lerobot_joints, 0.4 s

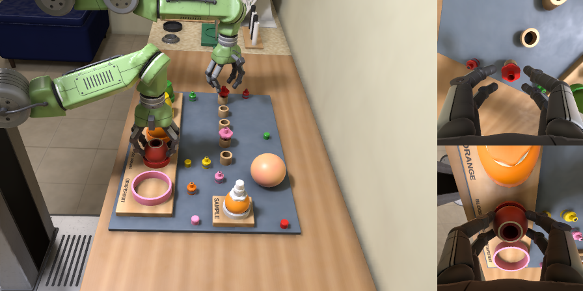R joints -19 -33 73 64 48 -130 66, 412 -82 932, 0 1 -100, 100 0 0, 48, tips 19 -31 146, 18 33 146, -18 35 146, -18 -33 146. L joints 4 18 62 9 34 -108 58, 607 236 943, 0 0 -100, -88 -47 0, 45, tips 18 30 147, 18 -31 146, -18 -30 147, -18 30 147. Torso joints 807. Base. Camera 519 -843 1604, 6 76 -65, 100 -3 6
{"right_j1.pos": -18.6, "right_j2.pos": -33.3, "right_j3.pos": 73.0, "right_j4.pos": 64.1, "right_j5.pos": 47.6, "right_j6.pos": -129.8, "right_j7.pos": 65.7, "right_grip.pos": 38, "right_thumb_x.pos": 18.8, "right_thumb_y.pos": -31.2, "right_thumb_z.pos": 145.9, "right_index_x.pos": 18.4, "right_index_y.pos": 32.8, "right_index_z.pos": 146.2, "right_middle_x.pos": -18.4, "right_middle_y.pos": 34.8, "right_middle_z.pos": 146.3, "right_ring_x.pos": -18.4, "right_ring_y.pos": -33.1, "right_ring_z.pos": 146.1, "left_j1.pos": 4.2, "left_j2.pos": 17.7, "left_j3.pos": 62.0, "left_j4.pos": 9.1, "left_j5.pos": 34.5, "left_j6.pos": -107.7, "left_j7.pos": 58.3, "left_grip.pos": 36, "left_thumb_x.pos": 18.4, "left_thumb_y.pos": 29.9, "left_thumb_z.pos": 146.5, "left_index_x.pos": 18.4, "left_index_y.pos": -30.9, "left_index_z.pos": 146.4, "left_middle_x.pos": -18.4, "left_middle_y.pos": -30.4, "left_middle_z.pos": 146.5, "left_ring_x.pos": -18.4, "left_ring_y.pos": 30.0, "left_ring_z.pos": 146.6, "t1.pos": 807.4, "forward.pos": 0.0, "left.pos": 0.0, "turn_left.pos": 0.0}

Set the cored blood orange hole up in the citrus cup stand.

{"right_j1.pos": -18.6, "right_j2.pos": -32.9, "right_j3.pos": 72.0, "right_j4.pos": 65.2, "right_j5.pos": 48.2, "right_j6.pos": -130.8, "right_j7.pos": 66.4, "right_grip.pos": 46, "right_thumb_x.pos": 18.8, "right_thumb_y.pos": -38.4, "right_thumb_z.pos": 146.0, "right_index_x.pos": 18.4, "right_index_y.pos": 38.9, "right_index_z.pos": 146.2, "right_middle_x.pos": -18.4, "right_middle_y.pos": 40.9, "right_middle_z.pos": 146.3, "right_ring_x.pos": -18.4, "right_ring_y.pos": -39.2, "right_ring_z.pos": 146.1, "left_j1.pos": 4.1, "left_j2.pos": 17.4, "left_j3.pos": 56.0, "left_j4.pos": 15.6, "left_j5.pos": 34.7, "left_j6.pos": -108.2, "left_j7.pos": 57.7, "left_grip.pos": 24, "left_thumb_x.pos": 18.4, "left_thumb_y.pos": 22.0, "left_thumb_z.pos": 146.5, "left_index_x.pos": 18.4, "left_index_y.pos": -23.4, "left_index_z.pos": 146.4, "left_middle_x.pos": -18.4, "left_middle_y.pos": -22.8, "left_middle_z.pos": 146.5, "left_ring_x.pos": -18.4, "left_ring_y.pos": 22.4, "left_ring_z.pos": 146.6, "t1.pos": 807.3, "forward.pos": 0.1, "left.pos": 0.0, "turn_left.pos": 0.0}
